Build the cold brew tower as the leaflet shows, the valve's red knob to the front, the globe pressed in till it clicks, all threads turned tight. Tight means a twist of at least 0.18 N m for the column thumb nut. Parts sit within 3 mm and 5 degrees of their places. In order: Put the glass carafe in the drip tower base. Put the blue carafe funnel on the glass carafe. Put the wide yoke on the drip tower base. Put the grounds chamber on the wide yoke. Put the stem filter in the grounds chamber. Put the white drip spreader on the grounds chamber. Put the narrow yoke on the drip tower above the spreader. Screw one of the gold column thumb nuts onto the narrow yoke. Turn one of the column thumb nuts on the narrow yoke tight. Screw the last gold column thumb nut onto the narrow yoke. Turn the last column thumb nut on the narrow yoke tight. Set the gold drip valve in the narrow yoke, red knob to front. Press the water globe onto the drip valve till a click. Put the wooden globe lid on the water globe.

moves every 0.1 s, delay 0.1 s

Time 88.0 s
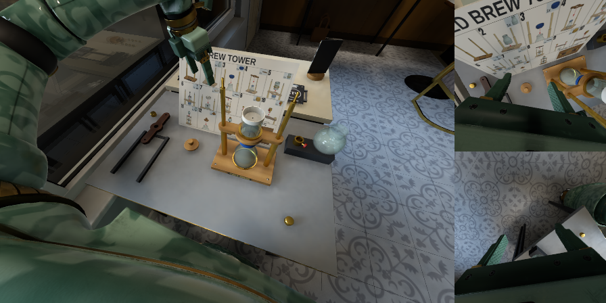C557 R635563275500600500425500434098e631521204 L479573365516598513565499424075e407536324 E522557

L458531507499492502500
L457531505498491503500
L457531504497490503500
L458531503497489503500
L458532501497489503500
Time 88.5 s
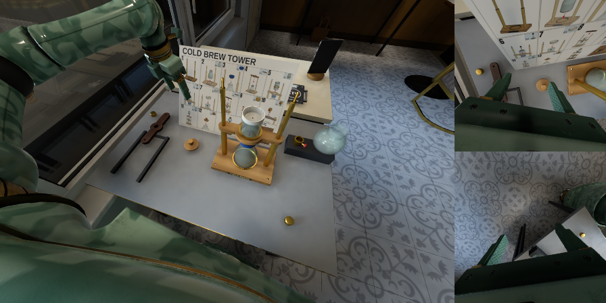C557 R635563275500600500425500434098e631521204 L457590369510599511577499437075e394542316 E522557

L458532499496488503500
L459532498496487503500
L463530498496488503500
L467527497496489502500
L472525497496491502500
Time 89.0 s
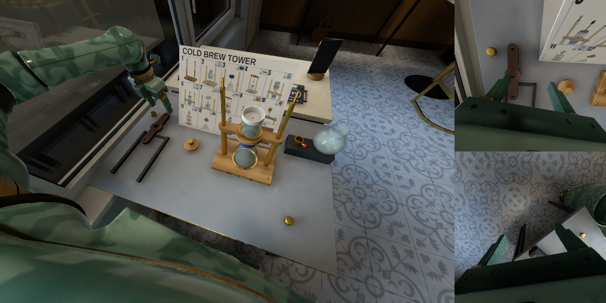C557 R635563275500600500425500434098e631521204 L436607369503600505589500455075e388546309 E522557

L476523498497492502500
L482521498498493501500
L485520498498495501500
L489518499499497501500
L494515499499498500500
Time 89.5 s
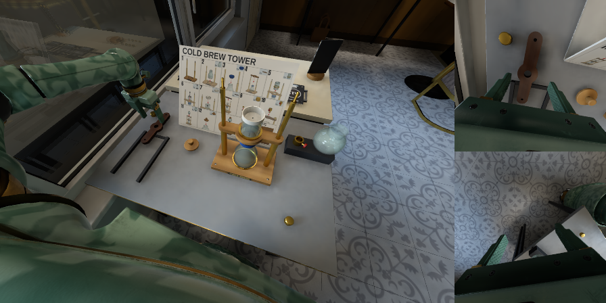C557 R635563275500600500425500434098e631521204 L425619368500600500594500467075e387548308 E522557

L498508499500499500500
hold
hold
hold
L501509500
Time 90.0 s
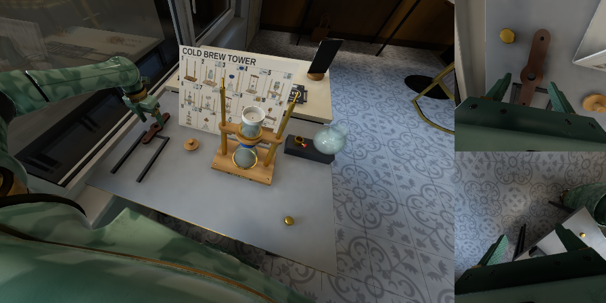C557 R635563275500600500425500434098e631521204 L424622368500600500595500468075e387549308 E522557

L502517500
L502519500
L501516500
L500509499
hold
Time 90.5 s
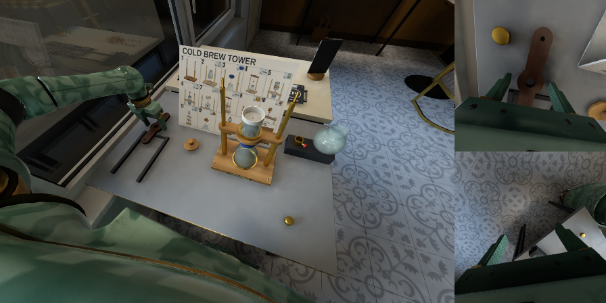C557 R635563275500600500425500434098e631521204 L425630368500600500595500468075e389552309 E522557

hold
L500499500500500500460
L500499500500500500460
L500499500500501500460
L500499500500500500490
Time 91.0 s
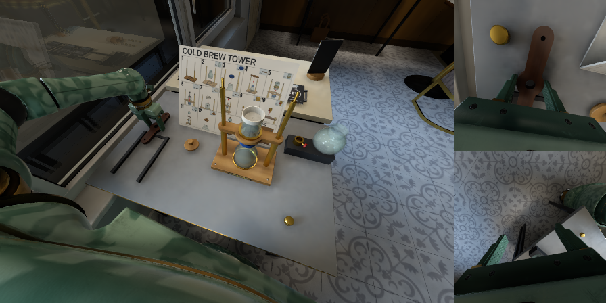C557 R635563275500600500425500434098e631521204 L425630368500600500595500468051e389552309 E522557

L500499500500500500490
L500500500500500500490
hold
L500499499
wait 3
L500490500
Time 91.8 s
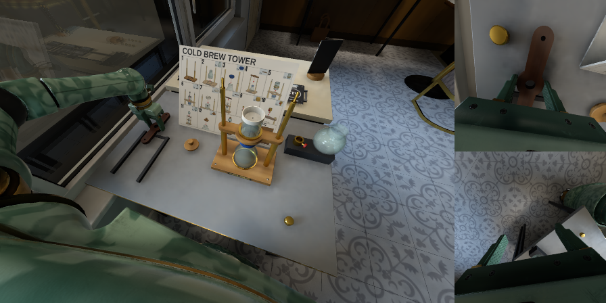C557 R635563275500600500425500434098e631521204 L425630368500600500595500468051e389552309 E522557

L501479499500501500500
L504471498501503499500
L506468497501506499500
L509464496501508499500
L512460495501510499500
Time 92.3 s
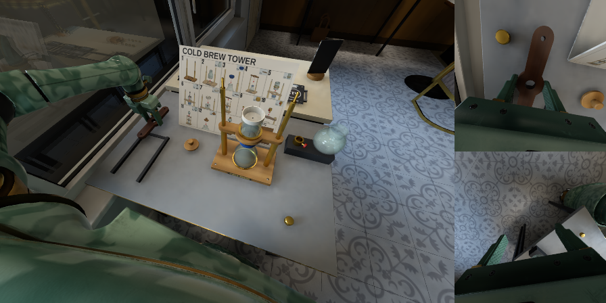C557 R635563275500600500425500434098e631521204 L427618367501600501592499462051e386547307 E522557

L514455494502512499500
L517452494502514499500
L517451494502514499500
L518451493501515498500
L519450492501515498500
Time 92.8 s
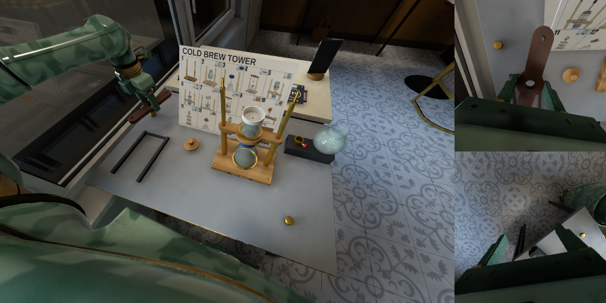C557 R635563275500600500425500434098e631521204 L435593364504600505581500441051e385542307 E522557

L521451492502515498500
L524453492502516498500
L527454491501517497500
L530457490501517497500
L533460489501516498500e516482514
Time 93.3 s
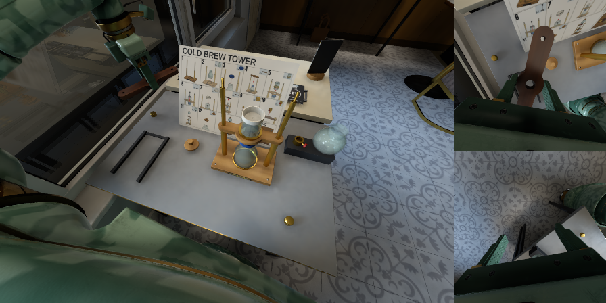C557 R635563275500600500425500434098e631521204 L447568359510599506560499420051e390536312 E522557

L537463488501516498500
L540467488500516498500
L544473487500516498500
L547478486500516498500
L548483485500516499500
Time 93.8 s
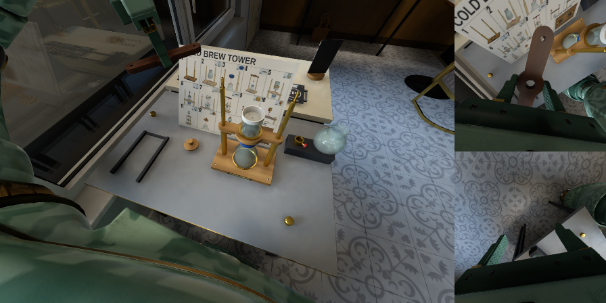C557 R635563275500600500425500434098e631521204 L468550352515599504533499406051e404526321 E522557

L549486485501515499500
L549489484501514499500
L548490482500515499500
L546490480500515500500e541492511
L544491478500515501500e542494509
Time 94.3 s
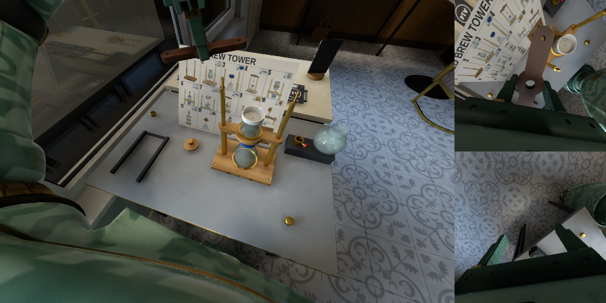C557 R635563275500600500425500434098e631521204 L494544344515599499505499400051e425520328 E522557

L538494477501515502500e536492505
L532497476501514503500e532490502
L526498476501513503500e528494501
L521500477501511504500
L517505480501510504500
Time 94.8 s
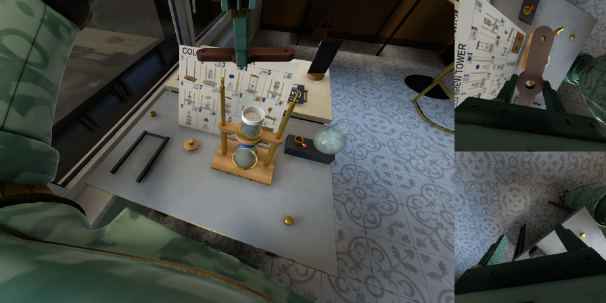C557 R635564275500600500425500434098e631521204 L512542331510599497479500402051e442516330 E522557

L514509484501508503500
L510512489501505502500
L505513493501503501500
L501508497
L500502499
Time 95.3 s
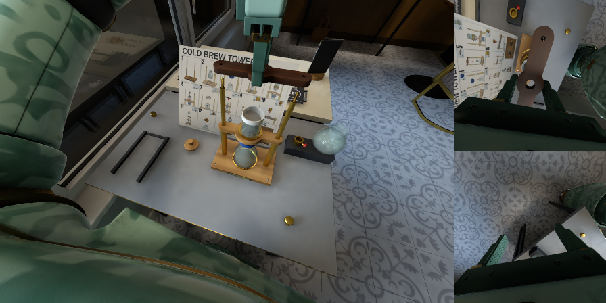C557 R635564275500600500425500434098e631521204 L518548325505600499469500405051e448518330 E522557

hold
hold
L500500499
L499502499500501500500
L499504498
L500505499
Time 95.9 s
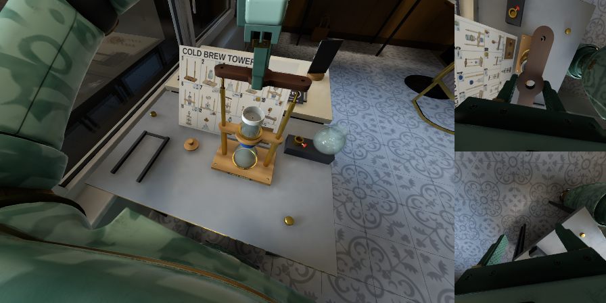C557 R635564275500600500425500434098e631521204 L518549325505600499468500405051e448519331 E522557

L500505499
L500505499
L499505500
L499505500
L499505499
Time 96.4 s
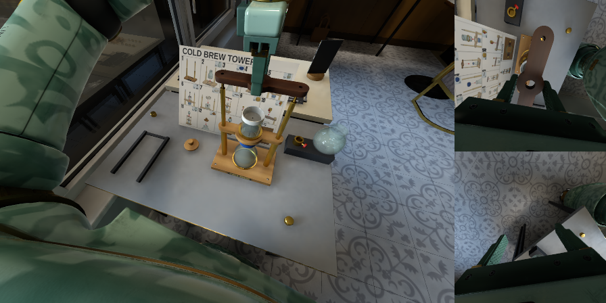C557 R635564275500600500425500434098e631521204 L518552325505600499468500405051e448521331 E522557

L500504499
L500504499
L500505500
L500505500
L499505499
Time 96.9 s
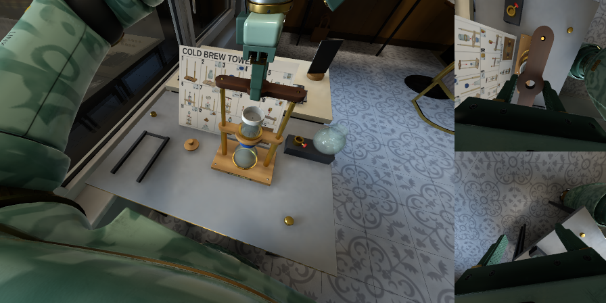C557 R635564275500600500425500434098e631521204 L518555325505600499468500405051e447524332 E522557

L499505499
L500504499
L500503499
hold
L500499500
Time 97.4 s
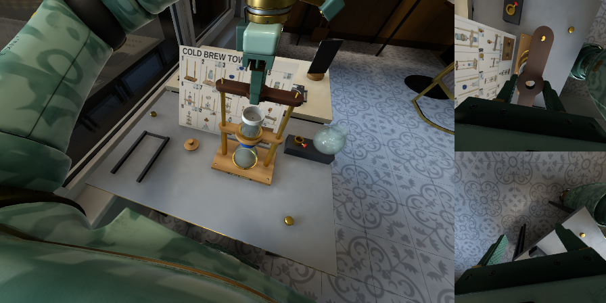C557 R635564275500600500425500434098e631521204 L518557325505600499468500405051e447525332 E522557

hold
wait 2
L499499499
hold
L499500499500500500515
hold
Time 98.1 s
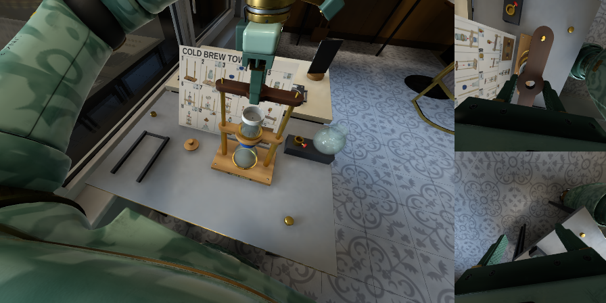C557 R635564275500600500425500434098e631521204 L518557325505600499468500405052e447525332 E522557

hold
L500499500
hold
hold
hold
L500489499
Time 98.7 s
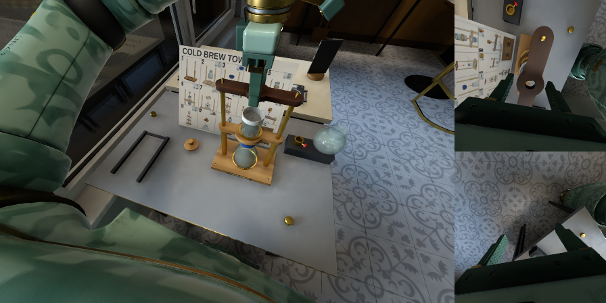C557 R635564275500600500425500434098e631521204 L518557325505600498468500405066e447525332 E522557

L499479500
L494475502500499499500
L488477507499498498497
L480482514499497497500
L472487519499496496497
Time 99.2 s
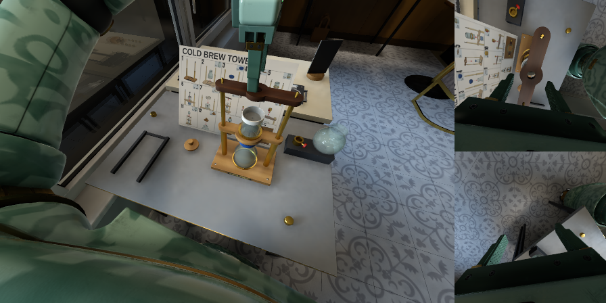C557 R635564275500600500425500434098e631521204 L515547327507600498470500405063e442517330 E522557

L465491523498494495500
L460495526498493495500e461513498
L458502528499491496500
L458509528500489497495
L458515527500487498500
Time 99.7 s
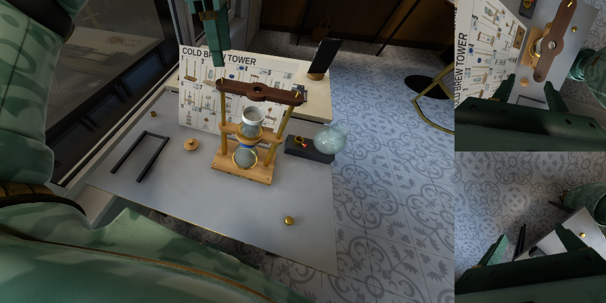C557 R635563275500600500425500434098e631521204 L495544341516599497483500401055e421523328 E522557

L459520527500486499500
L460524527500485499500
L461527526500485500496
L462528525500485501500
L463529524500484501500
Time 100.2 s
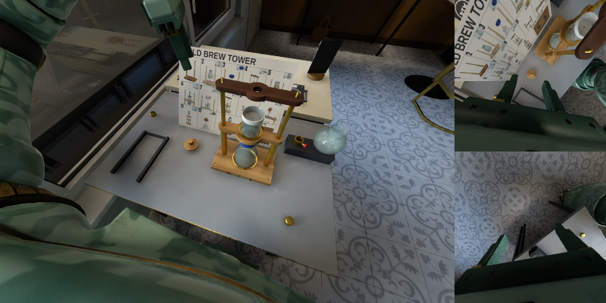C557 R635563275500600500425500434098e631521204 L474557355518598501510499400051e405533323 E522557

L463531523500484501500
L463532523500485502500
L463532522500486502500
L463533522500486503500
L463534521500487503500
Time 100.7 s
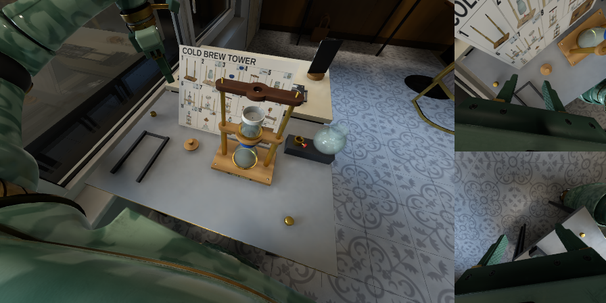C557 R635563275500600500425500434098e631521204 L454574368515599505537499407051e396541317 E522557

L464535519499488503500
L465535518499488503500
L466535518499489503500
L465536517498490503500
L466537516498491504500
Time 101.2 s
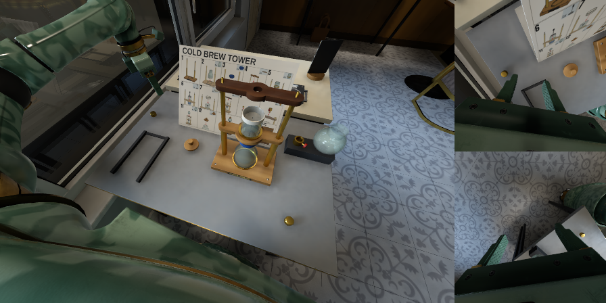C557 R635563275500600500425500434098e631521204 L435593379508600505556499417051e394547315 E522557

L470535514498491504500
L474532512498492503500
L477528511499494502500
L481526509499495502500
L485523507499495502500
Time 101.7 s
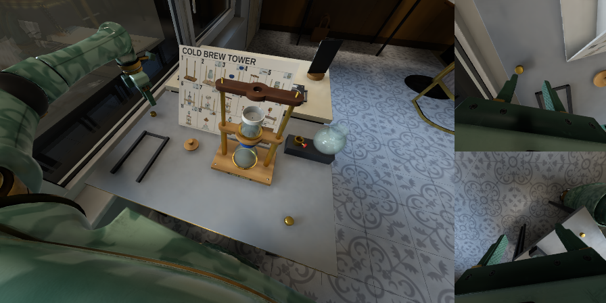C557 R635563275500600500425500434098e631521204 L420611386502600501567499426051e398553317 E522557

L489521506499496502500
L493518504500498501500
L496516502
L497509501
hold
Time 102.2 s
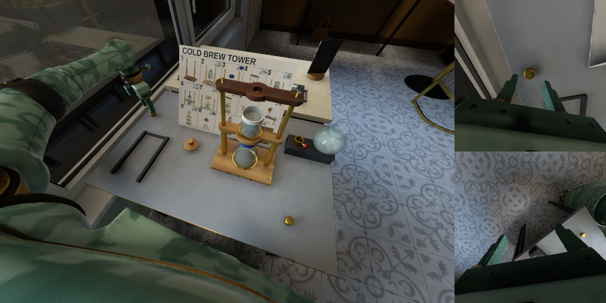C557 R635563275500600500425500434098e631521204 L415621389500600500571499429051e401557318 E522557

L501499500500499500500
hold
hold
L501506500
L501513501
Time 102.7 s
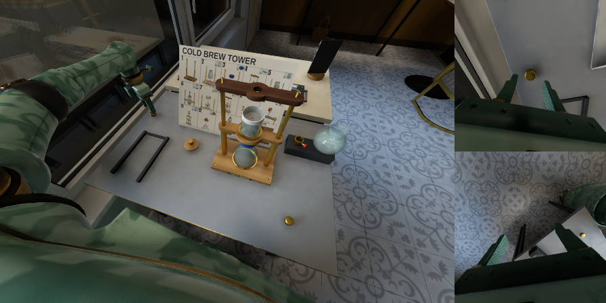C557 R635563275500600500425500434098e631521204 L415622389500600500572500430051e402557319 E522557

L501515501
L500513500501500500500
L501512500
L500510499
L500506500
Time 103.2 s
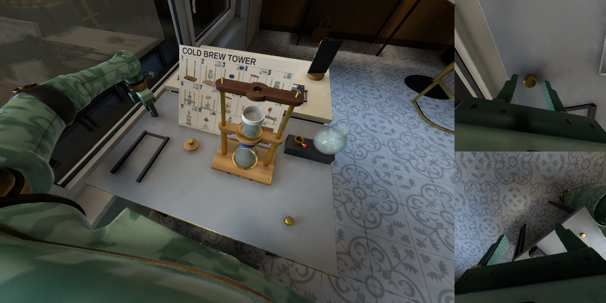C557 R635563275500600500425500434098e631521204 L416629389501600500571500430051e404560319 E522557

hold
hold
L500499499500500500460
L500499499500500500460
L499499499500500500460
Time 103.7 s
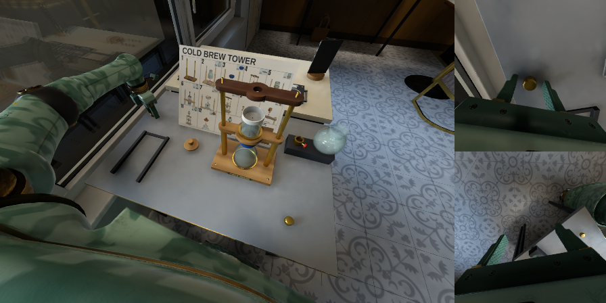C557 R635563275500600500425500434098e631521204 L416630389501600500571500430028e404560319 E522557

L499499500500500500490
L500499500500500500490
L501499500500500500490
hold
hold
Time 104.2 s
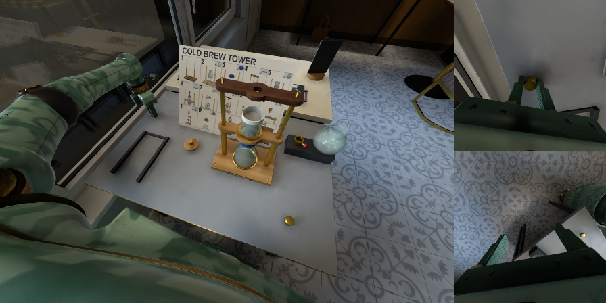C557 R635563275500600500425500434098e631521204 L416630389500600500571500430025e404560319 E522557

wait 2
L500489499
L502478498
L507472496500497500500
L513470493500495500500
L518467491500493500500
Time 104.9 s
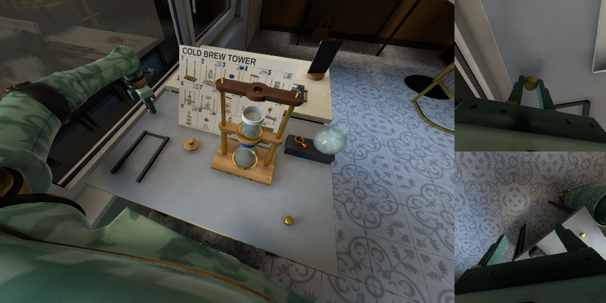C557 R635563275500600500425500434098e631521204 L418621388500600501573500432025e400556318 E522557

L523464488500491499500
L528461486500489499500
L531460484500487499500
L533460483500487499500
L534460482500487499500
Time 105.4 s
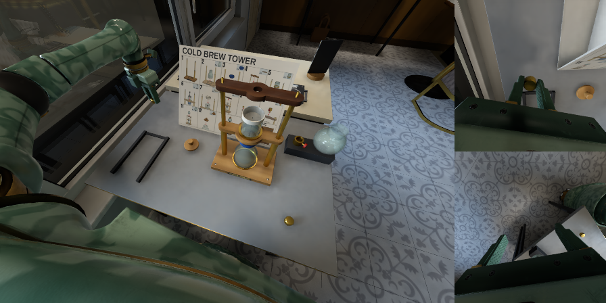C557 R635563275500600500425500434098e631521204 L432601381501600502585500448025e396549316 E522557

L535460482500487500500
L535461481500487500500
L536463481499487499500
L536464480499486499500
L537464479500486500500
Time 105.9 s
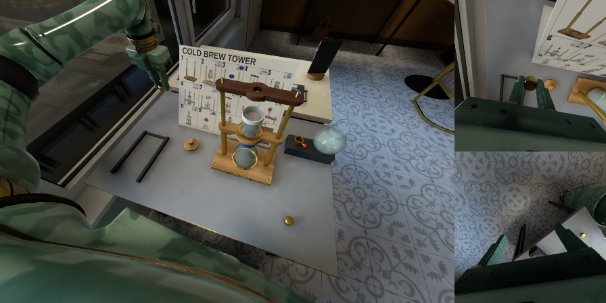C557 R635563275500600500425500434098e631521204 L450581371501600503595500470025e400540320 E522557

L538465477500487500500
L539466476499487500500
L538467476499487500500
L538468474499488499500
L537469473499489499500
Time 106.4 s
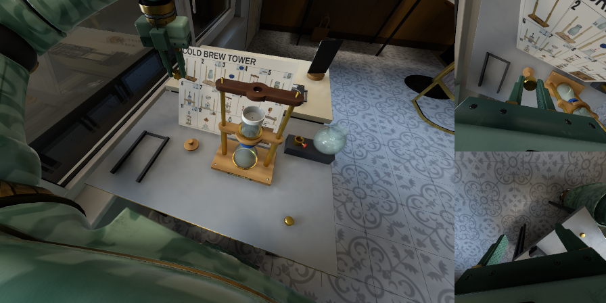C557 R635563275500600500425500434098e631521204 L470564359500600503600500494025e409527324 E522557

L536470471499489500500
L534472470499490500500
L531476471499492499500
L526479473499494499500
L522483476499496500500
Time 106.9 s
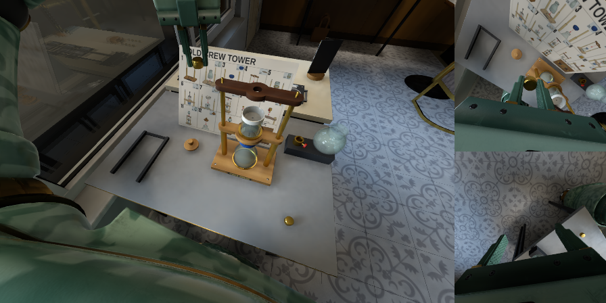C557 R635563275500600500425500434098e631521204 L487550344500600502599500512025e421512325 E522557

L520486478499496500500e517487500
L519491480499496500500
L517495482499497499500
L512502486499498499500
L508508491
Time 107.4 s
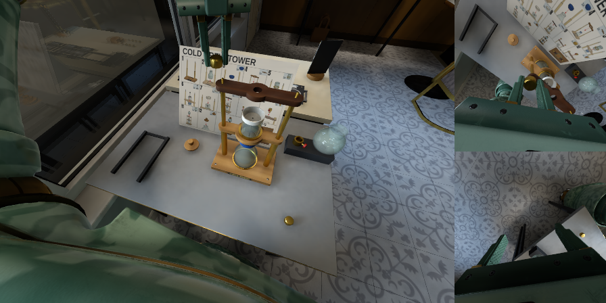C557 R635564275500600500425500434098e631521204 L498545333500600500598500518025e428507325 E522557

L504507495500499500500
hold
hold
L499499500
hold
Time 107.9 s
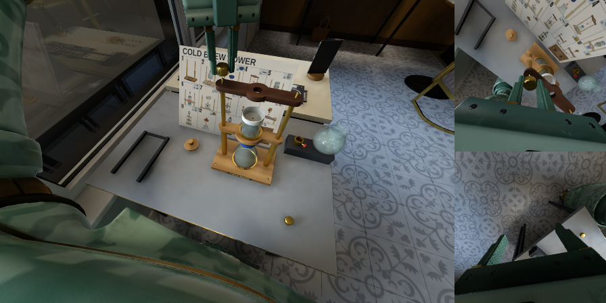C557 R635564275500600500425500434098e631521204 L499547331500600500598500520025e429508325 E522557

hold
hold
L499500500
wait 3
L500500499
L500502499
L500504500
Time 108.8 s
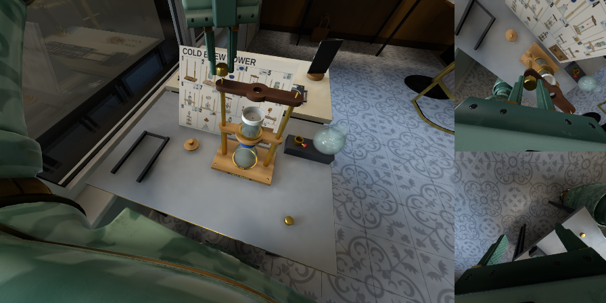C557 R635564275500600500425500434098e631521204 L499548331500600500598500520025e429508325 E522557

L500504500
L500504499
L500504499
L500504499
L500504500
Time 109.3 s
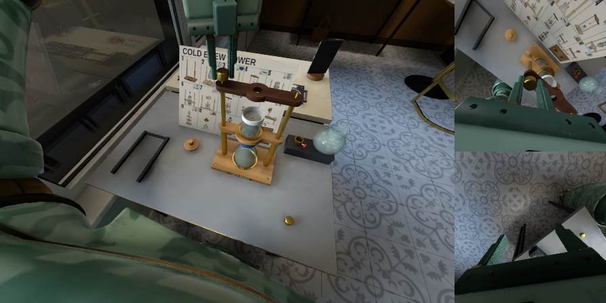C557 R635564275500600500425500434098e631521204 L499551331500600500598500520025e429510326 E522557

L500504499
L499504499
L500503499
L500499499
hold
hold
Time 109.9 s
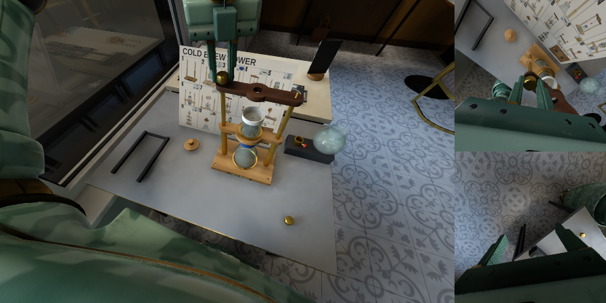C557 R635564275500600500425500434098e631521204 L499552331500600500598500520025e428511326 E522557

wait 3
L500499499499523500500
L500499499499546500500
L500499499500555500500e505521508
L500499499500556499500e504516506
L500499499500556499500e503508503
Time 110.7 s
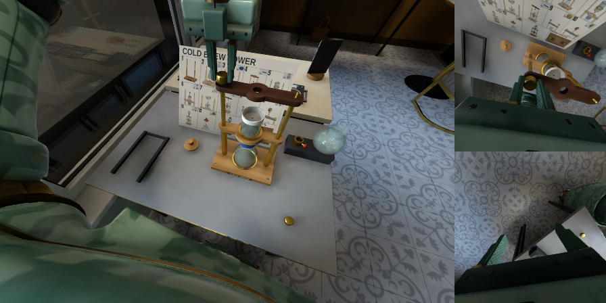C557 R635564275500600500425500434098e631521204 L499552331500600500590500457025e430517329 E522557

L500499499500555500500e500503501
L499499499500555500500e500500500
L499499499500556499500e499501500
L499499500500556500500e500500500
L499499500500555500500e500500500
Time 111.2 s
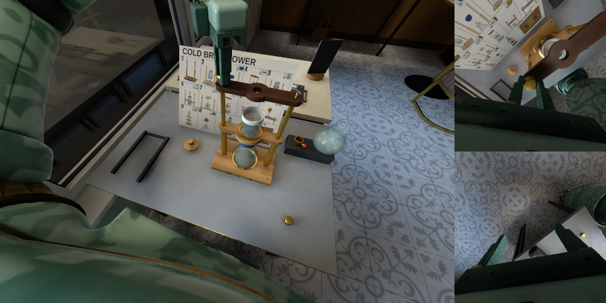C557 R635564276500600500425500434098e631521204 L499552331500600500509500400025e430519329 E522557

L499499500500555500500e499500500
L499499500500556500500e500500500
L499499500500556500500e500500500
L499499501500555500500e500500500
L499499501500555500500e500500500
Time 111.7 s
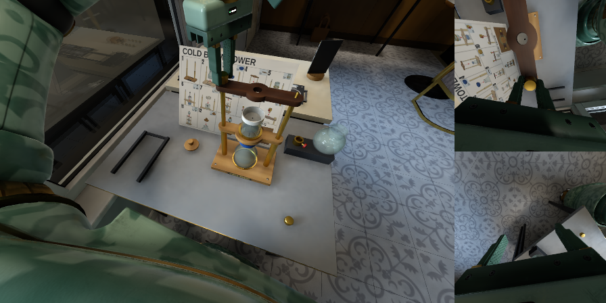C557 R635564275500600500425500434098e631522204 L499552331500600499419500441025e430519330 E522557

L499498501501556499500e500500500
L500498501501556499500e500500500
L500498501501556500500e500500500
L500498501501555499500e500500500
L500498501500555499500e500500500
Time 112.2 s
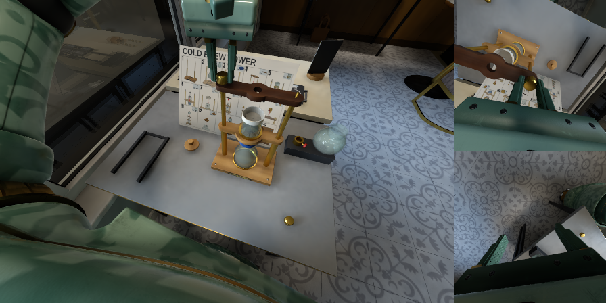C557 R635564275500600500425500434098e631522204 L499552331500600499408500540025e430519330 E522557

L500498501500556499500e500500500
L500498501500556499500e500500500
L501498501500555499500e500500500
L501498500500555499500e499497499
L501498500500556499500
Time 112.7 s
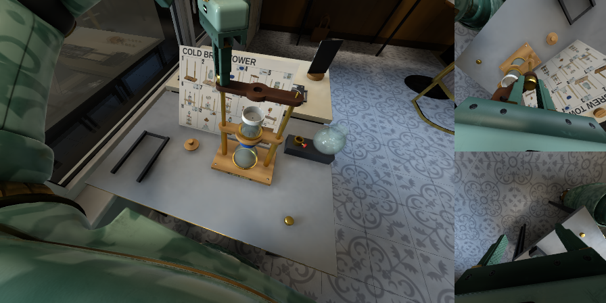C557 R635564275500600500425500434098e631521204 L499552331500600499487501599025e430519329 E522557

L501498500500556499500
L501498500500556499500
L501498500500552499500
L501498499500532499500
L501498499500512499500
